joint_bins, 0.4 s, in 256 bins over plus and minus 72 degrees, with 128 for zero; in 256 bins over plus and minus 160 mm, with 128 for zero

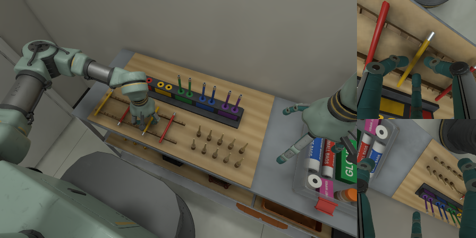R joints 108 59 -89 102 -125 130 80, 460 -349 1092, 0 0 -100, -13 99 0, 142, tips 0 -82 147, 71 41 147, -71 41 147. L joints 82 35 -98 117 -132 98 -155, 420 135 861, 0 0 -100, -89 46 0, 31, tips 0 23 147, 21 -12 147, -20 -12 147. Torso joints 369. Base. Camera 161 -168 1565, 40 24 -89, 45 -89 -4

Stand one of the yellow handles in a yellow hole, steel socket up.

128 128 128 128 128 128 128 255 128 128 128 128 128 128 128 128 128 125 128 127 126 126 125 128 50 128 128 128 127 128 128 128 128 128 128 128 128 128
